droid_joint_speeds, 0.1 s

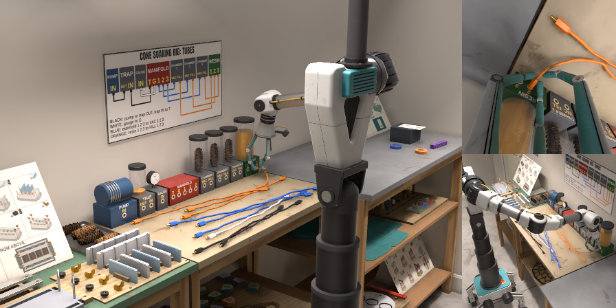R joints 64 49 -75 62 75 -67 -83, 689 -492 885, 19 2 -98, -10 99 0, 18, tips 0 -16 200, 14 8 200, -10 9 199. Torso joints 477. Base. Camera -891 1451 1634, 64 -72 -26, -75 -66 0

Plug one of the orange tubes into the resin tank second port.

[0.01, 0.19, 0.03, 0.38, -0.11, -0.12, 0.59, 0.87, 0.000, 0.000, 0.000, 0.000, 0.000, 0.000, 0.000, 0.000, 0.000, 0.000, 0.000, 0.000, 0.00]
